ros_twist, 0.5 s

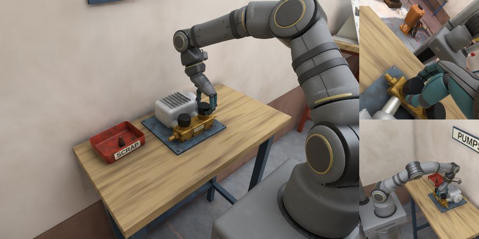R 467 -71 912, 15 0 -99, -99 1 -15, 35, tips 13 14 104, 18 62 105, 4 62 105. Base. Camera 15 385 1325, 64 -50 -59, -62 -78 -1

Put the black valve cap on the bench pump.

twist: {linear: {x: 0.000, y: 0.000, z: -0.003}, angular: {x: 0.00, y: 0.00, z: -0.38}}
gripper: {position: 0.020}
thumb: {thumb_x: 0.000, thumb_y: 0.000, thumb_z: 0.000}
index: {index_x: 0.000, index_y: 0.000, index_z: 0.000}
middle: {middle_x: 0.000, middle_y: 0.000, middle_z: 0.000}
cmd_vel: {linear: {x: 0.000, y: 0.000}, angular: {z: 0.000}}
